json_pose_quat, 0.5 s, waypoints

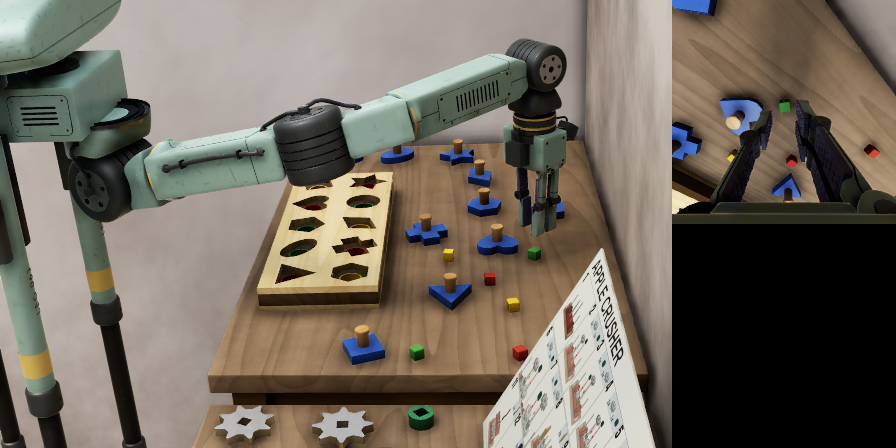R 855 94 69, 0 0 -100, 71 -71 -1, 27. Base. Camera 830 -1421 751, -17 90 -41, 99 15 -8
{"arm": {"position": [0.855, 0.094, 0.069], "rotation": [0.002, -0.924, -0.382, 0.001], "gripper": 0.027}, "base": [0.000, 0.000, 0.000]}

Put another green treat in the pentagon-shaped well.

{"arm": {"position": [0.855, 0.093, 0.035], "rotation": [0.001, -0.892, -0.452, 0.002]}}
